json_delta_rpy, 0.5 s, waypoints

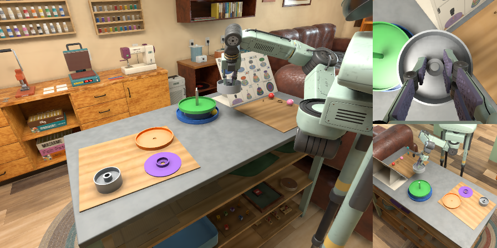R 656 -247 204, 23 -39 -89, -86 -52 0, 27. Base. Camera 203 660 521, 56 -68 -48, -79 -61 -6

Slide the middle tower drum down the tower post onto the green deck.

{"arm": {"position": {"x": 143.6, "y": 55.1, "z": 33.5}, "rotation": {"roll": -0.1, "pitch": -0.4, "yaw": 24.2}, "grip": 0.00}, "base": {"forward": -0.1, "left": 0.0, "turn_left": 0.0}}
